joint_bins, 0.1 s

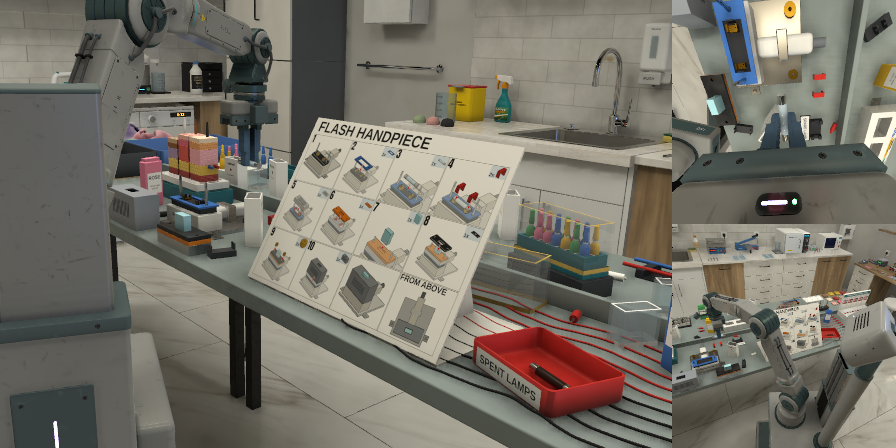R joints 39 24 -5 80 2 77 -65, 454 -360 158, 0 0 -100, 35 -93 -1, 11. Torso joints 401. Base. Camera -893 -50 384, 91 -34 -25, -34 -94 2

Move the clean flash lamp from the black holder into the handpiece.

119 127 130 130 127 127 139 18 128 128 128 128
